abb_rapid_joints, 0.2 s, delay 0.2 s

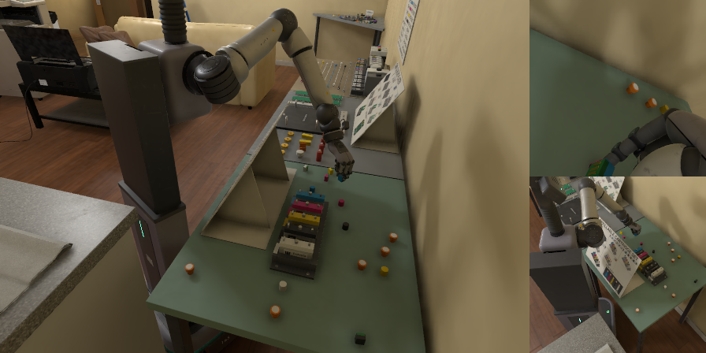R joints 117 -8 -37 115 -6 -10 98, 349 -413 899, -1 0 -100, -26 -97 0, 6, tips 13 26 104, 14 51 105, 5 38 53, -8 36 46. Torso joints 828. Base. Camera -425 -857 1465, 58 60 -56, 73 -69 2
MoveAbsJ [116.9,-7.9,-37.0,115.3,-5.9,-10.2,97.9], vmax, fine, tool0;
g_MoveTo 6.0;
Set_thumb [12.7,25.6,104.2];
Set_index [14.4,50.6,105.2];
Set_middle [5.5,37.7,52.7];
Set_ring [-8.3,36.0,46.5];
Set_torso [828.0];
Set_base [0.0,0.0,0.0];

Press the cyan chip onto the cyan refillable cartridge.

MoveAbsJ [116.8,-3.5,-45.5,126.3,-24.7,26.6,80.9], vmax, fine, tool0;
g_MoveTo 0.0;
Set_thumb [14.6,40.4,99.2];
Set_index [16.0,36.4,99.8];
Set_middle [5.4,37.7,52.6];
Set_ring [-8.3,35.8,46.7];
Set_base [0.0,-0.1,0.0];
